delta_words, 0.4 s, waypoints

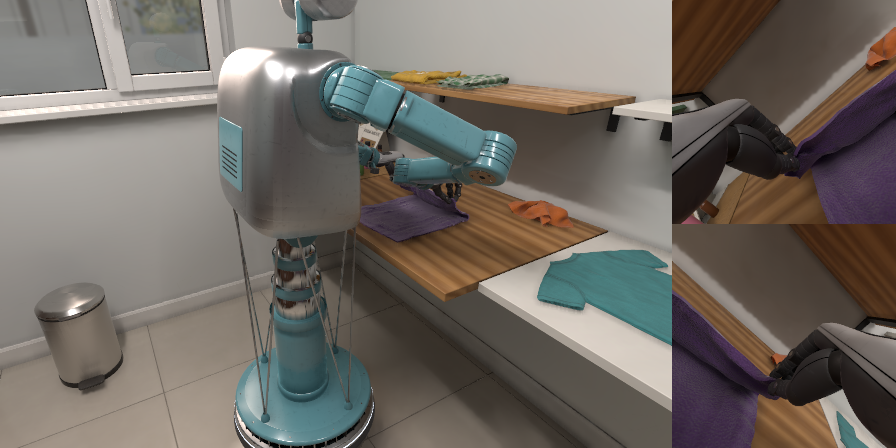R 338 461 1194, 44 87 25, 75 -50 43, 0, tips 15 36 125, 22 51 126, 4 52 127. L 220 462 1395, 44 86 25, -75 50 -43, 0, tips 15 -37 125, 22 -52 126, 3 -51 126. Base. Camera 1328, -1 41 91, 100 2 0

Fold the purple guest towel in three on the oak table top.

R left 18 down 16 near 10 close 1t505539479i496472485m501484491 L left 18 down 16 near 10 tipaway 0t506459478i496528485m502512493 B500500500
